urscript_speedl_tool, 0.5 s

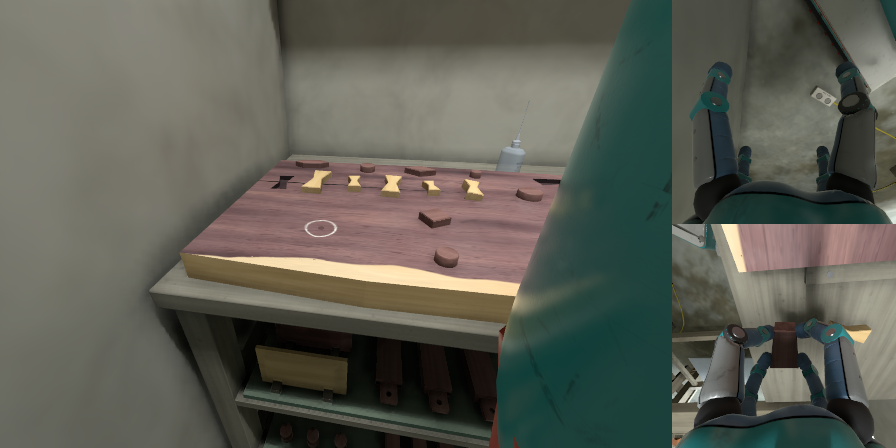R 536 148 209, 1 100 -1, 85 0 53, 37, tips 0 -21 122, 24 0 122, 0 29 123, -28 0 122. L -205 662 -406, 0 100 0, 62 0 79, 126, tips 0 73 123, 73 0 123, 0 -73 123, -73 0 123. Base. Head -52 30. Camera 1040, 0 50 86, 100 0 0

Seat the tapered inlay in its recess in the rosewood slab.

speedl(in_tool([0.058, 0.012, -0.011, -0.01, 0.00, -0.71]), a=5) # right
rq_move(210) # right
set_thumb([0.000, 0.000, 0.000]) # right
set_index([0.000, 0.000, 0.000]) # right
set_middle([0.000, 0.000, 0.000]) # right
set_ring([0.000, 0.000, 0.000]) # right
speedl(in_tool([0.000, 0.000, 0.000, 0.00, 0.00, 0.00]), a=5) # left
rq_move(0) # left
set_thumb([0.000, 0.000, 0.000]) # left
set_index([0.000, 0.000, 0.000]) # left
set_middle([0.000, 0.000, 0.000]) # left
set_ring([0.000, 0.000, 0.000]) # left
set_base([0.000, 0.000, 0.000])
set_head([0.00, 0.00])
